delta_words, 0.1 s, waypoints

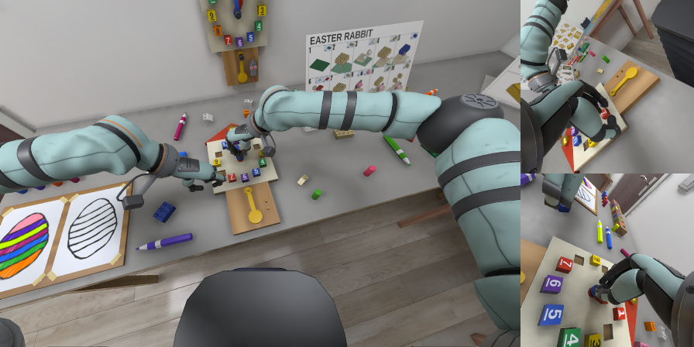R -62 419 310, -4 100 0, -96 -4 27, 10, tips 13 28 105, 17 50 105, 3 51 105. L -127 389 182, 0 100 0, -97 0 -25, 10, tips 15 -23 90, 14 -56 92, 5 -36 62. Base. Head 0 45. Camera 1235, 0 87 50, 100 0 0

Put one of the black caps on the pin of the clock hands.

R down 8 tipaway 0 close 10t500507498i500496499m501496498 L right 0 tipaway 0 close 1t500500500i500500500m500500500 B500500500 E499500
